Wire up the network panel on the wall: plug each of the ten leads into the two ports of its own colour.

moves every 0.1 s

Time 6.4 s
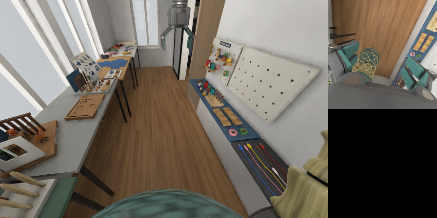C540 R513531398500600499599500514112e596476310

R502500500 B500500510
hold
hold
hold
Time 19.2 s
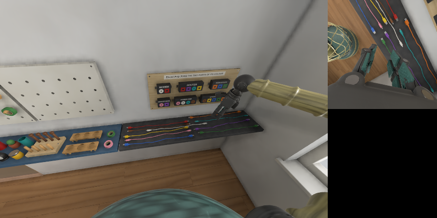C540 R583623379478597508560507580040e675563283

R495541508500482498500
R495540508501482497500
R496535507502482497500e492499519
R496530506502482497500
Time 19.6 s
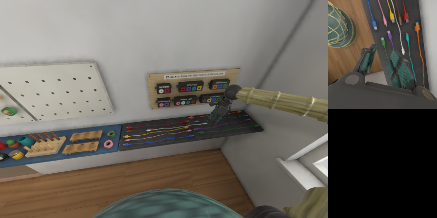C540 R581640383480598503536505593040e672561292

R497529506502482498500
R497530506502482498500
R496530506502482498500
R496531506502482497500
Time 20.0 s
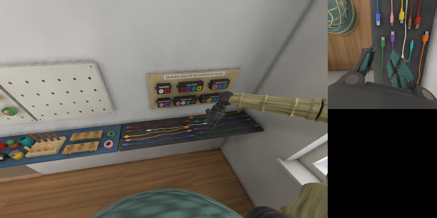C540 R580653385483599500509502600040e668560300

R497532506502482497500e489502521
R497531506501483498500e491504518
R497525505501487498500
R497516503501491499500
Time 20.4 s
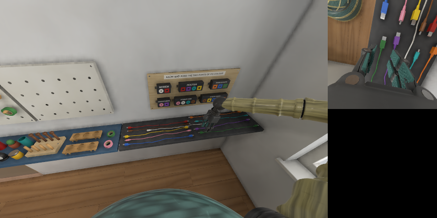C540 R579665387486599497487501599040e663560308

R498507502501495499500
hold
hold
hold
hold
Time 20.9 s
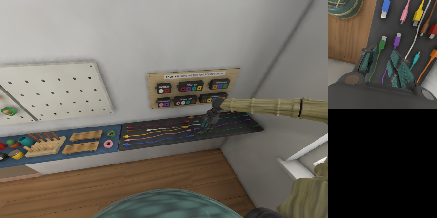C540 R579666388487599498484500599040e662560310

R499508497500500500484
R498517494
R498521495500501500500
R498518498
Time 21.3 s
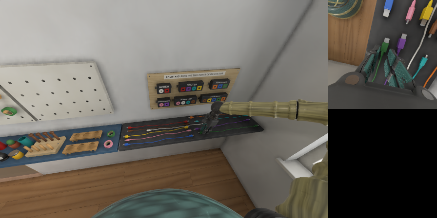C540 R578673386487599498485500599024e661561311

R498510499
hold
R499503500500500501476
R499503500
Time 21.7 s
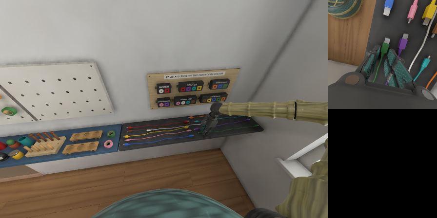C540 R578674386487599498485500599023e661561313

R498503500
hold
hold
hold
R500492501
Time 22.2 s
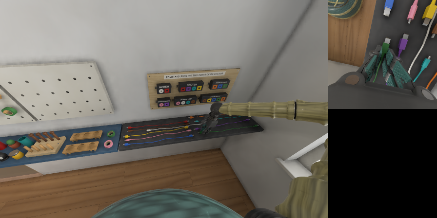C540 R578674386487599497485501599014e661561312

R502481501e507499489
R507473501501503500500e509499485
R512470501500507500500e511497481
R517469503500512500500e511499480
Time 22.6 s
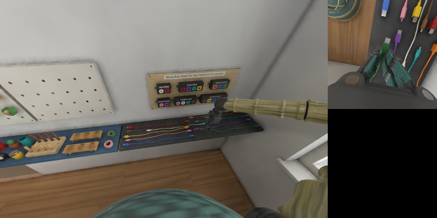C540 R582663387486599500492499600014e664561306

R521468504500516500500e513501476
R523468505500519501500e512501476
R523470505499519501500e511503478
R523471506499519500500
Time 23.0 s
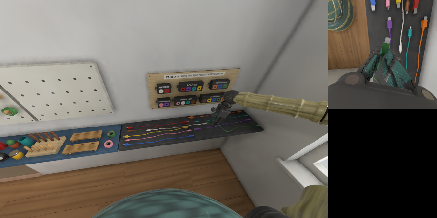C540 R591651389485599503516500599014e670562296

R522471506500520500500
R520473507500519500500
R519475507500519500500
R518475509500519500500
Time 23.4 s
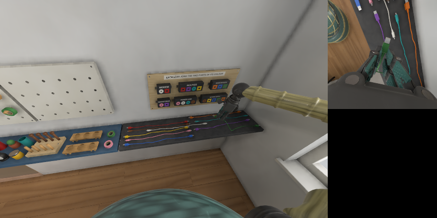C540 R601638393486599507547500588014e673563289

R517476510500519500500
R515479511500519500500
R512481512501519500500
R511483512501520500500
